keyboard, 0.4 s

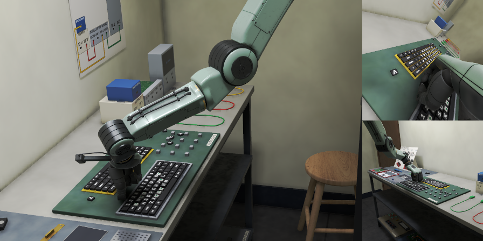R -209 769 1325, 0 100 0, 3 0 100, 2, tips 22 39 129, 24 69 130, 8 52 87, -13 48 77. Camera 782, -3 39 92, 100 7 0

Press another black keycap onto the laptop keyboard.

> r13 x2 middle 0 0 -5 ring 0 0 -3
